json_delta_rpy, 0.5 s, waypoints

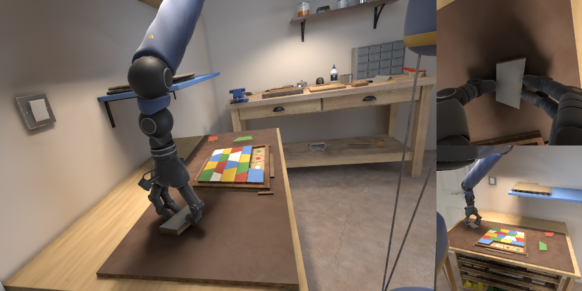R 817 -105 30, 0 0 -100, 72 -69 0, 45, tips 0 -34 160, 15 33 161, -15 33 161. Base. Camera 718 419 388, -6 -94 -32, -98 11 -16

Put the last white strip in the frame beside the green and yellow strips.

{"arm": {"position": {"x": 0.4, "y": 0.0, "z": 5.0}, "grip": 0.18, "thumb": {"thumb_x": 0.0, "thumb_y": 4.9, "thumb_z": -2.5}, "index": {"index_x": 0.0, "index_y": -6.4, "index_z": -1.3}, "middle": {"middle_x": 0.0, "middle_y": -7.7, "middle_z": -1.6}}}
